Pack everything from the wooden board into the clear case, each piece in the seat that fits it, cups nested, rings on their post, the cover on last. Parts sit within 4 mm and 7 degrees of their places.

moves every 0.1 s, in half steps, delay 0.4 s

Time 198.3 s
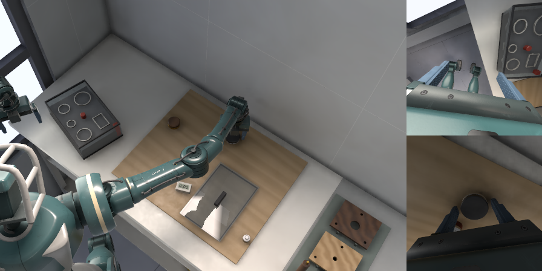C560 R541894482499600499600501500069e506823417 L357843461500600500593500536110e303796409

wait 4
R500498500
hold
hold
R500482500
R494462502
R471442508
R446434514
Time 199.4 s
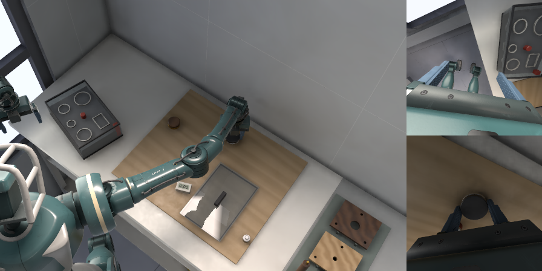C560 R541894482499600499600501500058e506823417 L357843461500600500593500536110e303796409

R420446519500502500500
R404468522
R394480525
R395486527501502502500
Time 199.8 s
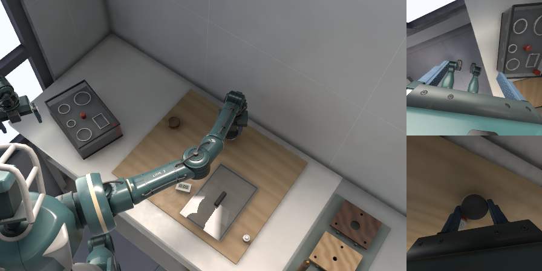C560 R538887483499600499600501500058e507821415 L357843461500600500593500536110e303796409

R393488528
R394488525
R394488525500502500500
R393488526
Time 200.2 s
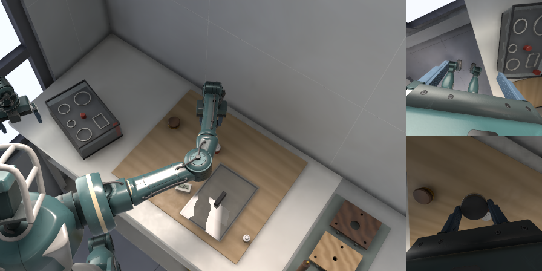C560 R516877488500600500600500498058e508819412 L357843461500600500593500536110e303796409

R393488526
R393488526501502502500
R395486527e467510551
R394486525498502501500e459510554
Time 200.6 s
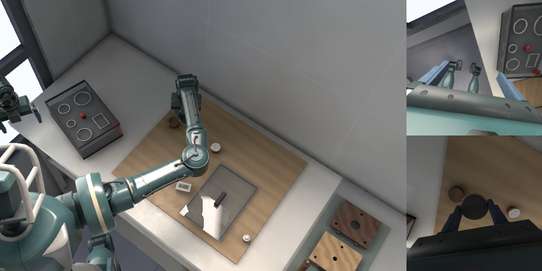C560 R493874493501600500600499497058e506821417 L357843461500600500593500536110e303796409

R393486526500502500500e455508555
R393490526
R395488527501502502500
R394486525
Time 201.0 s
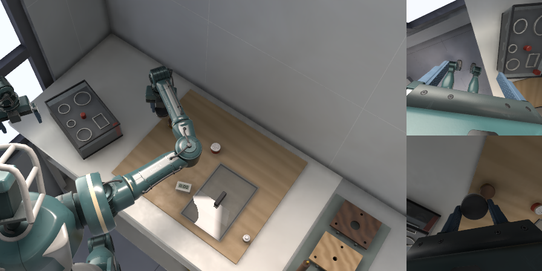C560 R470871498500600501600500496058e500824427 L357843461500600500593500536110e303796409

R394486525
R394488525500502500500
R394488525
R394488525
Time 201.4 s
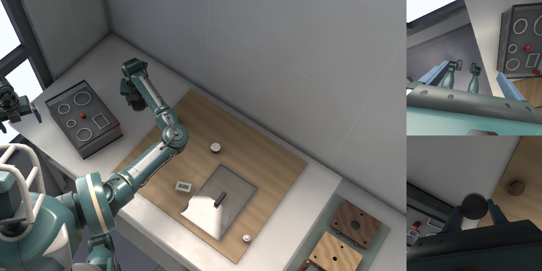C560 R446869504500600501600500494058e489826439 L357843461500600500593500536110e303796409

R393488526500502500500
R393488526e404484534
R395494527502502499500e401482527
R399502526e401486519
